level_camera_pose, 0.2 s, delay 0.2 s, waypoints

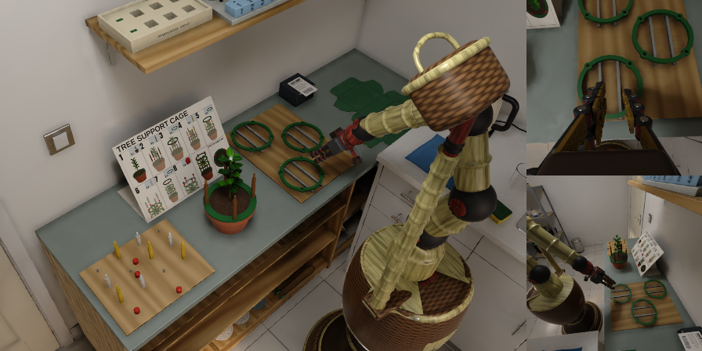R 284 1296 1264, -37 85 38, 73 1 68, 25. Camera 1463, 5 75 66, 100 -6 0
R571824566463585538573501568025

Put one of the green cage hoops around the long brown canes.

R580833576466586538575500566025
